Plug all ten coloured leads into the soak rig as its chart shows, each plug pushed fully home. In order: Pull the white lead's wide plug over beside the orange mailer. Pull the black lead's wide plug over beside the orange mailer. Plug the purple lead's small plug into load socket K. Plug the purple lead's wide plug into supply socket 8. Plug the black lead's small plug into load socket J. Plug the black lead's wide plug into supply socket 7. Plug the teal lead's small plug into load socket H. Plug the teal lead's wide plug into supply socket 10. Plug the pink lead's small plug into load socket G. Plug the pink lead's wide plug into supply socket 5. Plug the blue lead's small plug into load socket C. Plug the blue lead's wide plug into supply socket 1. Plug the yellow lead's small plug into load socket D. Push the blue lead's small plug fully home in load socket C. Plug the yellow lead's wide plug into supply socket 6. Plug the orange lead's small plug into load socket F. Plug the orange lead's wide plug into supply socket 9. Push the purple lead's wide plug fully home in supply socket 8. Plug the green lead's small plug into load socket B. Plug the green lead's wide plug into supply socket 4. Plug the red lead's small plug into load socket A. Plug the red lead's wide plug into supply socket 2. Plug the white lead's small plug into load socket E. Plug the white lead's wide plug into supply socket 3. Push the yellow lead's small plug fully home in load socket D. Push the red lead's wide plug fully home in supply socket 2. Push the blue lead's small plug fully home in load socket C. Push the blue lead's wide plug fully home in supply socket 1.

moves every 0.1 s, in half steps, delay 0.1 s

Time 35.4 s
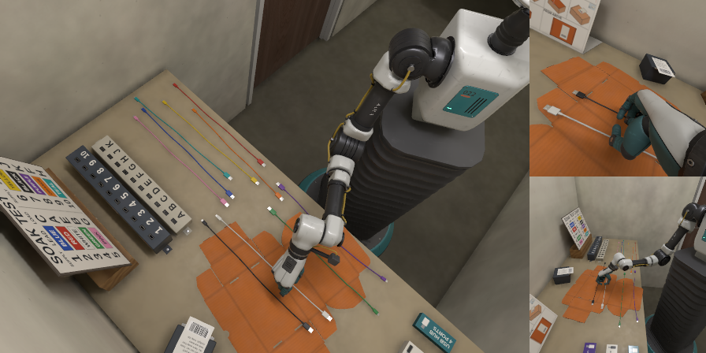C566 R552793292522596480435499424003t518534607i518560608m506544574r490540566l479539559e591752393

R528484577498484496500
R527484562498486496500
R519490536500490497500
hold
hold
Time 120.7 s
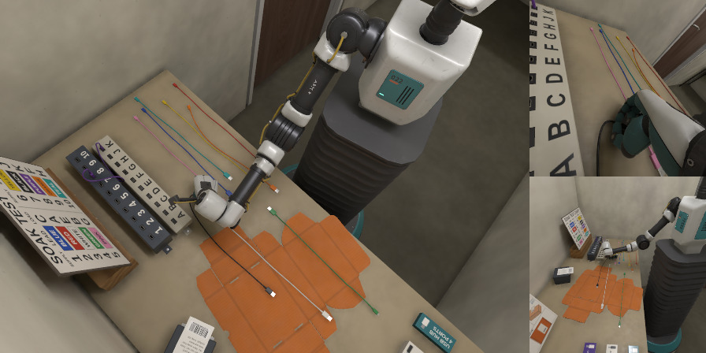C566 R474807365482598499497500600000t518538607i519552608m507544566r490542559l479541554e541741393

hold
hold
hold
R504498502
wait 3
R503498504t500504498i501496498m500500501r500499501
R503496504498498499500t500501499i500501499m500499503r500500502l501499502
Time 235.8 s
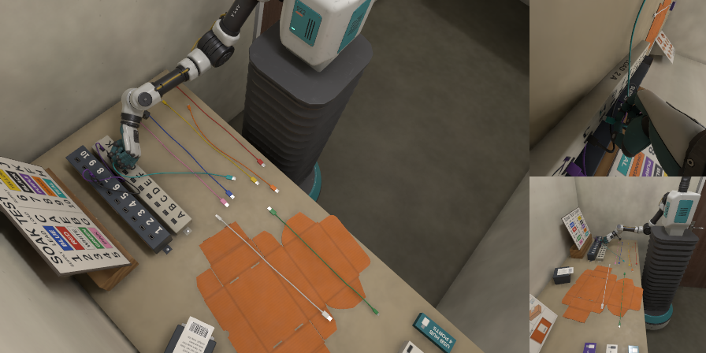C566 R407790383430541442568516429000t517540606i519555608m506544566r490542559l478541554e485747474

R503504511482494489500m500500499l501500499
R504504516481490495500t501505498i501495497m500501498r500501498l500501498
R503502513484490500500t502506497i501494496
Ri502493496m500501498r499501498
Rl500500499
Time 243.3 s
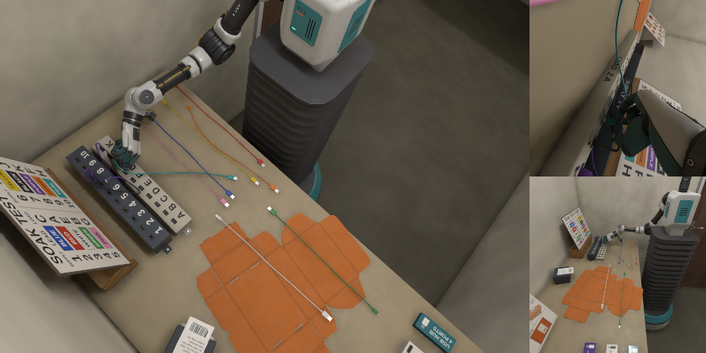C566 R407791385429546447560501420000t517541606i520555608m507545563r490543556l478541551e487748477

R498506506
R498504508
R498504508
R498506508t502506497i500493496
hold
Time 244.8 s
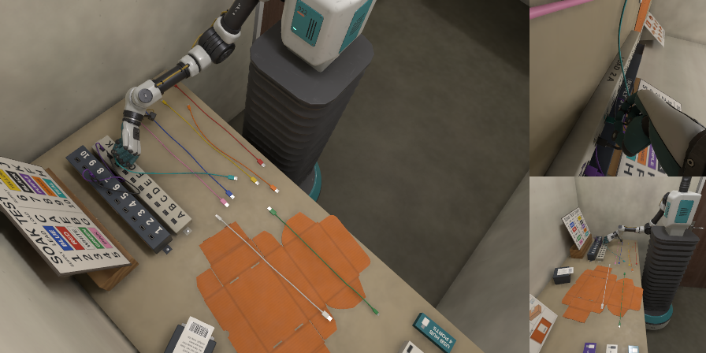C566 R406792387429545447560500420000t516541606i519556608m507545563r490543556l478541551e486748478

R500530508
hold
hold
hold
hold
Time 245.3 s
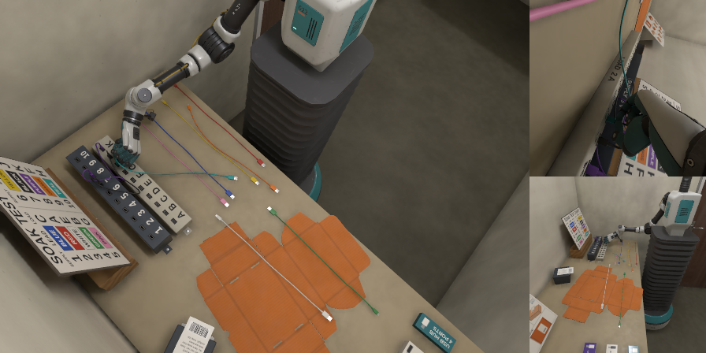C566 R406792387429545446560500420000t516542606i518556608m507545563r490543556l478541551e485748478

hold
hold
hold
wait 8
R502522507502500501500
R502514507500500500500
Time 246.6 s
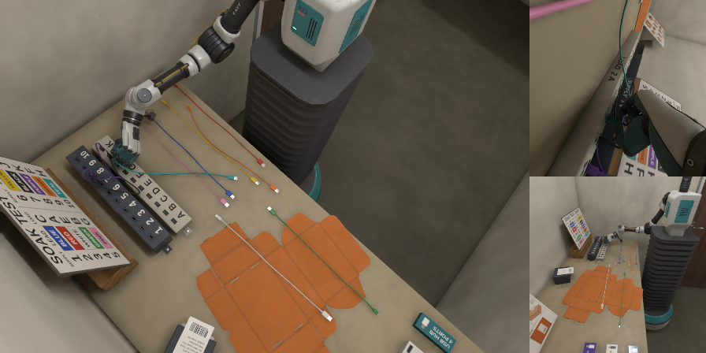C566 R406792387429545446560500420000t516542606i519556608m507545563r490543556l478541551e485748478

R503506505
R501500504
R501498502t503506496i502491495m500499503r500499501l501500501
Rt502497499i501499498m500498507r500498506l501498503
Rt501491501i499504499m500499507l501498507
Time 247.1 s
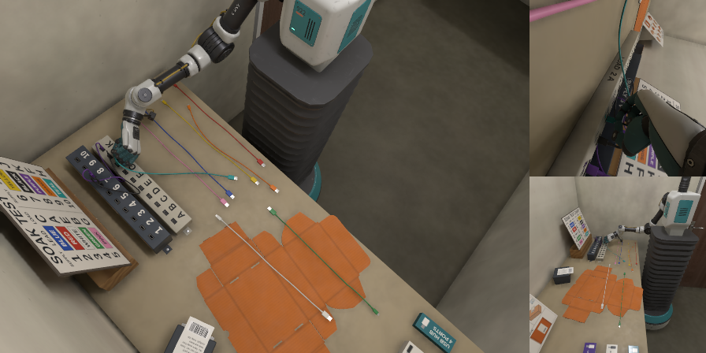C566 R406792387429545446560500420000t516542606i519556609m507544564r490543557l478541552e486748479

Rt501490502i499505499m500500506
Rt500493501i499505500m500500506r500500502
R502498501499500502500i499504500m500499504r500500502l500500502
Rt500500499m499500502
R504496499m499500501r500500502l500500501
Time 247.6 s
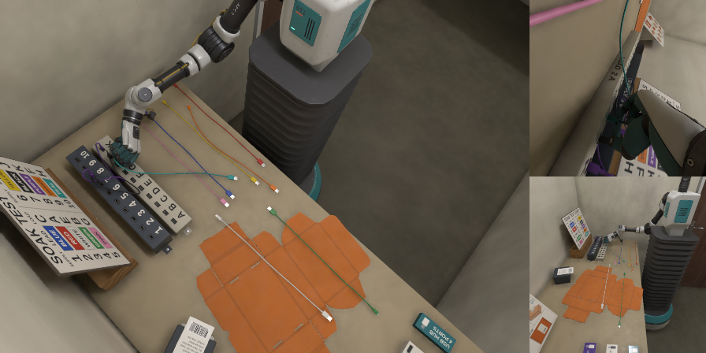C566 R406793388428545446560500420005t518532607i518562607m507543574r490541563l479539559e486748479

R508490502i500499500
R512486508r500500502
R523476515r500499501
R530466520r500499501
R537452525t500503499i500497499m500501499r500499500
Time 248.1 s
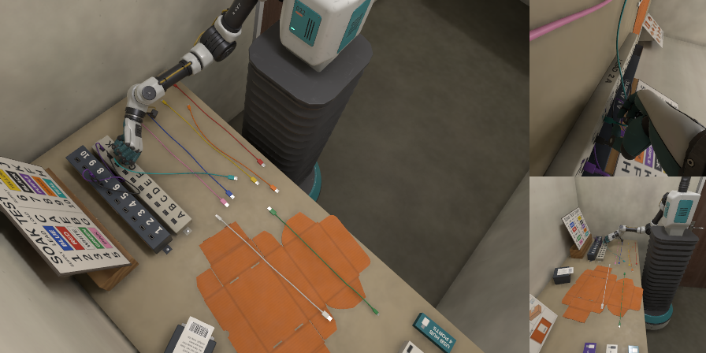C566 R409790389428545446560500420005t518533606i518562608m506543574r490541566l478539559e488749481

R537442525501500496500t500501500i500499500m500501500
R541450517502502486500t500503499i500497499m500500499r500500499
R545468508503504472500t500506497i501494497m500500497r500500497l501500497
R544490499504506464500t500500499i500499500m500500501r499500500l501500500
R541502495506508462500t500498501i500501501r500500501l500500501
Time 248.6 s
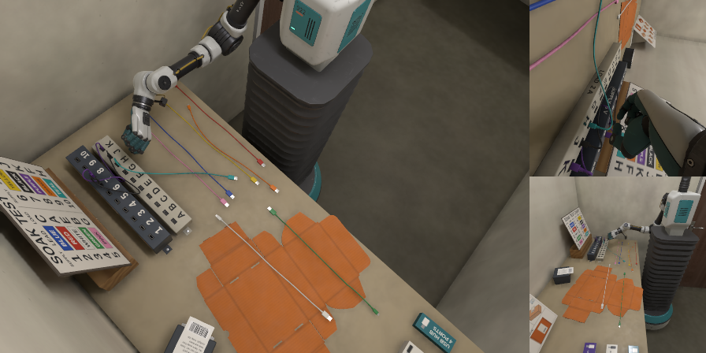C566 R418781394433553448559495419000t518537604i519558606m506543572r490540564l479539558e493751490

R536510491506508462500m500500502
R536512491509510461500m500500501
R533514492509510461500t500499501
R535512495508512463500
R534510497508512463500
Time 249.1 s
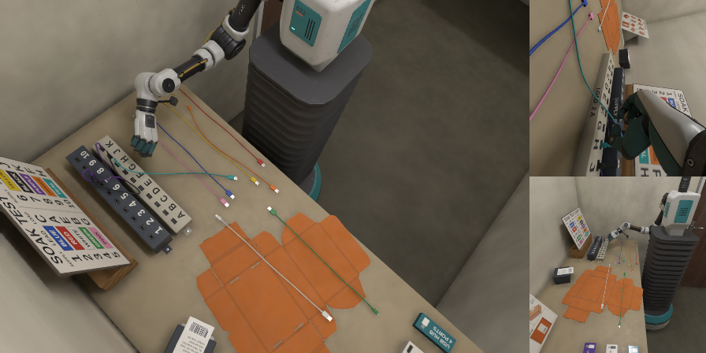C566 R427785392450574456549483414003t518534606i518560608m506543574r490540566l478539560e496752487

R534510497510514463500
R534508497512514464500
R534508497512514464500
R534506497512514464500
R532506496512516464500
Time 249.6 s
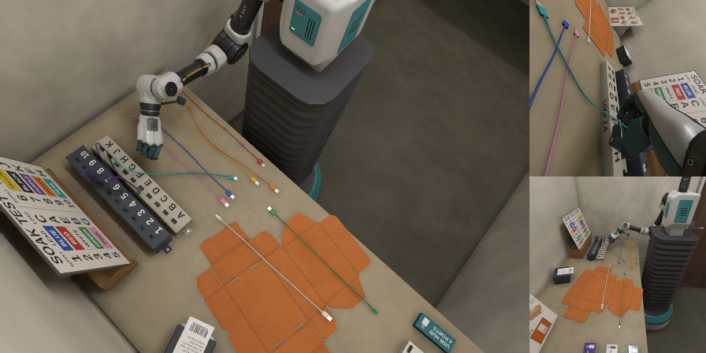C566 R435788392470590467533478408003t518534606i518560608m506543574r490540566l478539560e498753483

R532504498513518466500
R531502500513518466500
R533500501513518468500
R531500500513520468500
R531500500515520469500
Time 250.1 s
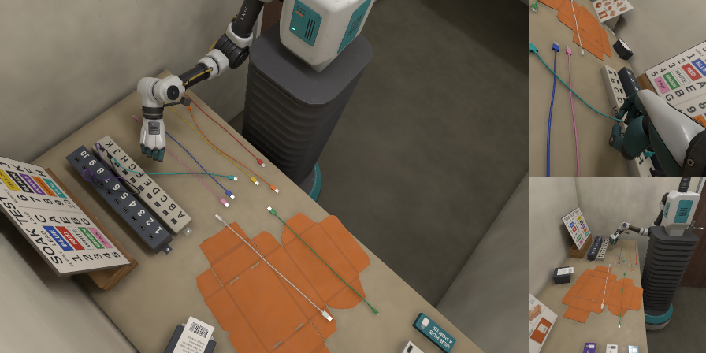C566 R443790393492598480513481403003t518534606i518560608m506543574r490540566l478539560e500753478

R529498500517520469500
R529496500517520469500
R529496500516522471500
R529496502516524471500
R527496501516522473500
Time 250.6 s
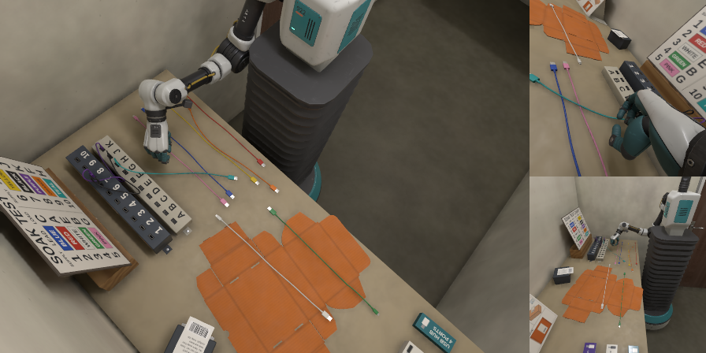C566 R450790393514599491493492401003t518534606i518560608m506543574r490540566l478539560e502754474

R518496501511516482500
hold
hold
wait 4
R501498498
hold
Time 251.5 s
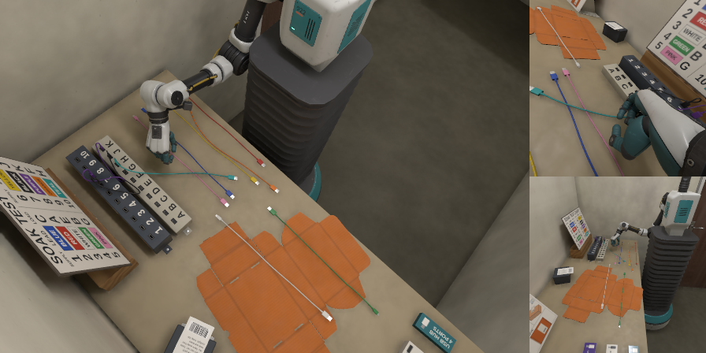C566 R453790394524597496483500401003t518534606i518560608m506543574r490540566l478539560e503754472

hold
hold
hold
B497505500
B492514501
B486525503
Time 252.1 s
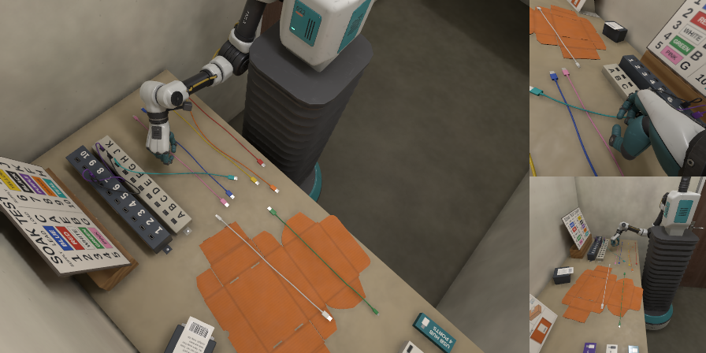C566 R454790393524597496483500401003t518534606i518560608m506543574r490540566l478539560e503753471

B481534504
B476540505
B474544505
B473546505
B475544505
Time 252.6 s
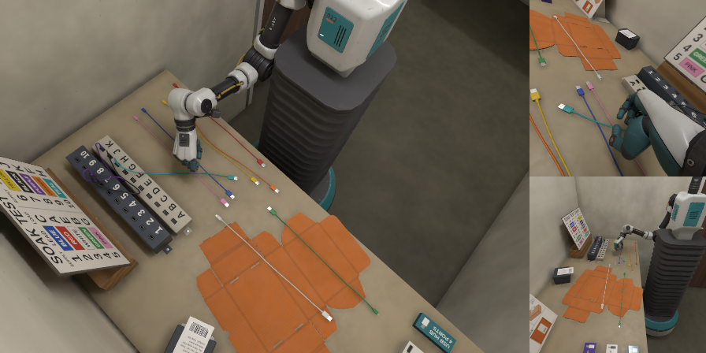C566 R478790388523597496485500401003t518534606i518560608m506543574r490540566l478539560e523754467

B477540505
B481534504
B485526502
B491516501
hold
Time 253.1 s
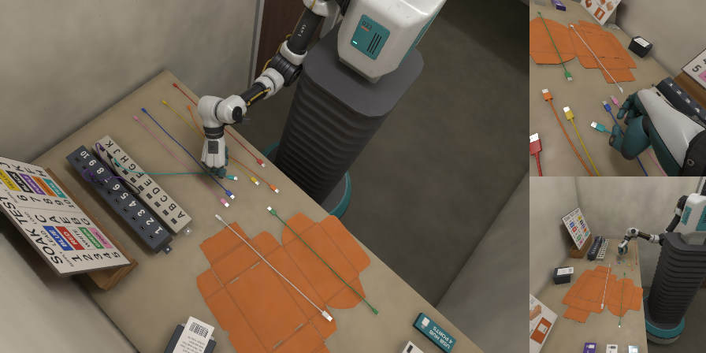C566 R498790383523597496486500401003t518534606i518560608m506543574r490540566l478539560e544753463

hold
hold
hold
hold
hold
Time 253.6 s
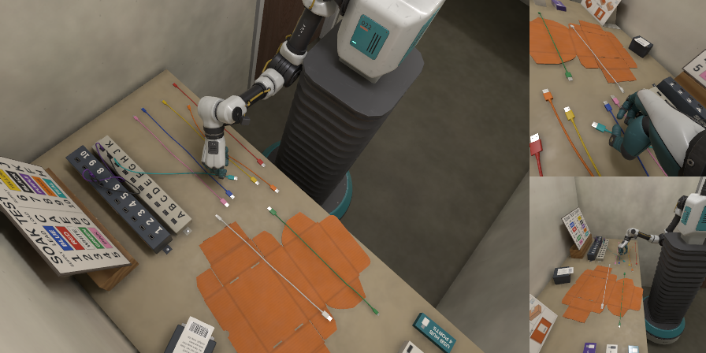C566 R498790383524597496486500401003t518534606i518560608m506543574r490540566l478539560e545753462

hold
hold
hold
hold
hold
